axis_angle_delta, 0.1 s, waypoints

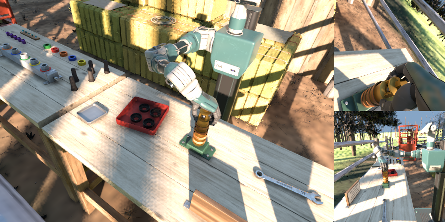R 522 95 175, -1 1 -100, -60 80 1, 39, tips 16 21 124, 21 76 125, 4 75 125, -12 72 122, -28 75 109. Base. Camera 1125 301 731, -65 -40 -65, -56 83 5

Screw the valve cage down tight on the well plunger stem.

position: -0.1 0.0 0.1; rotation: -0.02 -0.03 -1.00 21.2; gripper: 2.4; thumb: 0.4 4.2 -1.7; index: 0.0 -2.5 -0.7; middle: 0.0 -1.2 -0.3; ring: 0.0 -0.1 0.0; little: 0.1 -0.2 0.0
base: 0.1 0.0 0.0
